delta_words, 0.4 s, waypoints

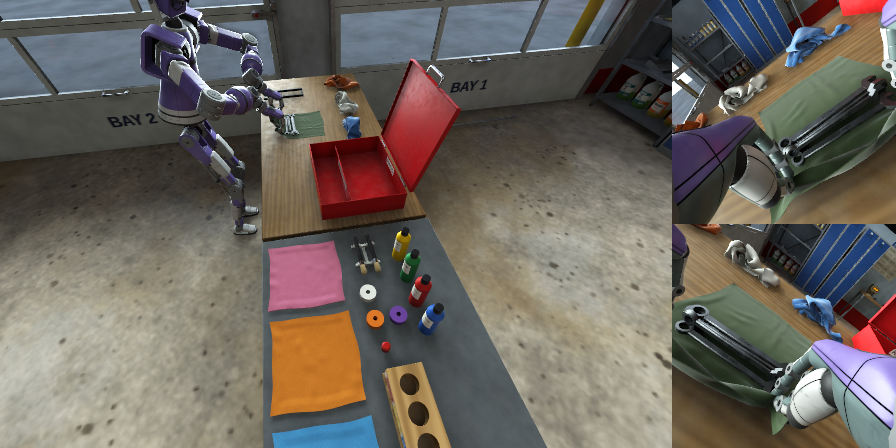R -326 826 1383, 1 100 0, 98 -1 18, 0, tips 19 50 120, 26 59 126, 4 47 122, -12 48 122. L -359 829 1571, 0 100 0, -98 0 -17, 0, tips 16 -44 122, 20 -57 125, 4 -54 123, -13 -53 122. Base. Camera 1734, -1 76 64, 100 2 0

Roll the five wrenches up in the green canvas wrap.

R right 9 up 10 away 1 tipaway 0t500521487i494477489m501498498r500500500 L right 9 up 11 away 1 tipleft 1t501486494i500511496m500501500r500500500 B500500500
